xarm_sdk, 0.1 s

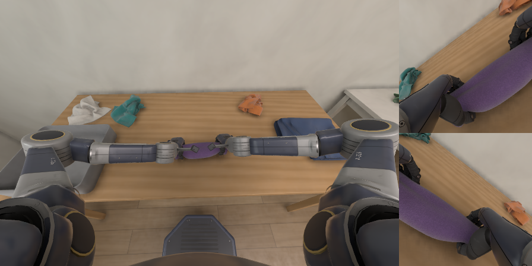R 477 -105 820, 0 9 -100, 99 12 1, 46, tips 16 23 124, 21 80 126, 4 86 125, -13 84 121, -28 86 109. L 459 89 819, 2 -9 -100, -100 -3 -2, 55, tips 16 -18 125, 21 -84 126, 4 -91 125, -13 -89 122, -28 -91 109. Base. Head 0 52. Camera 109 0 1426, 62 0 -79, 0 -100 0
right.set_servo_cartesian([477.0, -105.4, 820.1, 179.3, -5.2, 97.2])
right.set_gripper_position(406)
right.move_thumb(15.6, 22.5, 123.8)
right.move_index(21.0, 80.4, 125.7)
right.move_middle(3.7, 86.3, 125.4)
right.move_ring(-12.5, 84.0, 121.2)
right.move_little(-27.7, 85.6, 109.4)
left.set_servo_cartesian([459.2, 89.5, 818.8, -179.1, -5.0, -88.5])
left.set_gripper_position(486)
left.move_thumb(15.5, -17.6, 125.5)
left.move_index(20.9, -84.3, 125.9)
left.move_middle(3.9, -90.6, 125.4)
left.move_ring(-12.7, -89.1, 121.8)
left.move_little(-27.8, -90.7, 108.6)
base.move(0.0, 0.0, 0.0)
head.move(-0.1, 51.7)

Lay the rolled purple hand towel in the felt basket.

right.set_servo_cartesian([477.0, -105.6, 820.2, 179.3, -5.2, 97.1])
right.set_gripper_position(446)
right.move_thumb(15.6, 14.5, 124.8)
right.move_index(21.0, 81.4, 125.7)
right.move_middle(3.7, 84.0, 124.6)
right.move_ring(-12.5, 83.0, 121.2)
right.move_little(-27.7, 84.6, 109.4)
left.set_servo_cartesian([459.1, 90.4, 819.3, -179.1, -5.0, -88.5])
left.set_gripper_position(341)
left.move_thumb(15.5, -26.6, 122.5)
left.move_index(20.9, -73.3, 124.9)
left.move_middle(3.9, -79.6, 124.4)
left.move_ring(-12.7, -77.2, 121.8)
left.move_little(-27.8, -79.7, 109.6)
base.move(0.1, 0.0, 0.0)
head.move(0.0, 51.7)
